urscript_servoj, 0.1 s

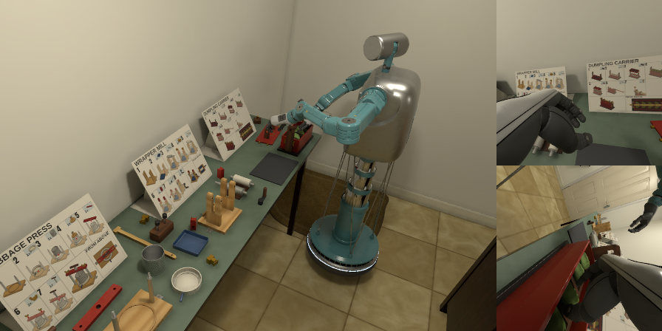R joints 54 42 -87 110 29 -32 -12, 433 -61 89, 53 3 -85, 3 100 5, 26, tips 15 19 124, 15 75 125, 7 43 73. L joints 39 89 -45 128 50 -48 94, 450 345 277, 24 -43 -87, -87 -50 0, 22, tips 15 -28 124, 21 -65 125, 4 -65 125. Torso joints 403. Base. Camera -106 1918 1175, 33 -76 -56, -89 -44 7
servoj([0.9402, 0.7263, -1.5195, 1.9201, 0.5135, -0.5635, -0.2124]) # right
rq_move(187) # right
set_thumb([0.015, 0.019, 0.124]) # right
set_index([0.015, 0.075, 0.125]) # right
set_middle([0.007, 0.043, 0.073]) # right
servoj([0.6860, 1.5573, -0.7867, 2.2394, 0.8688, -0.8428, 1.6449]) # left
rq_move(197) # left
set_thumb([0.015, -0.028, 0.124]) # left
set_index([0.021, -0.065, 0.125]) # left
set_middle([0.004, -0.065, 0.125]) # left
set_torso([0.403])
set_base([0.000, 0.000, 0.0000])

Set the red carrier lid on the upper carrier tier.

servoj([0.9090, 0.7408, -1.5006, 1.9023, 0.5091, -0.4699, -0.2053]) # right
rq_move(186) # right
set_middle([0.007, 0.043, 0.074]) # right
servoj([0.6861, 1.5569, -0.7866, 2.2397, 0.8682, -0.8438, 1.6452]) # left
set_thumb([0.015, -0.029, 0.124]) # left
